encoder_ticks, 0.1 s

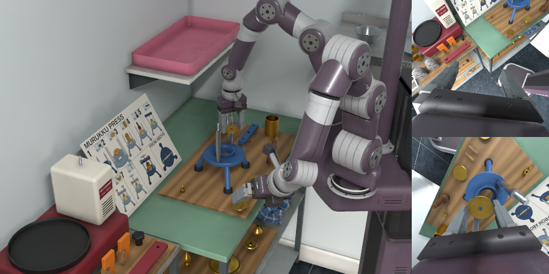R joints 31 19 33 105 -1 23 40, 349 -361 222, 0 -1 -100, 93 36 -1, 57. L joints 45 5 20 132 60 51 7, 327 242 350, 40 -55 -73, -91 -31 -27, 94. Torso joints 839. Base. Camera 472 1498 1269, -1 -86 -50, -100 2 0
2395,2266,2423,3243,2031,2306,2499,57,2557,2105,2273,3553,2736,2624,2126,94,839,0,0,2048

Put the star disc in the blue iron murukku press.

2377,2308,2405,3190,2042,2330,2507,53,2558,2105,2273,3553,2735,2625,2125,94,839,0,0,2048
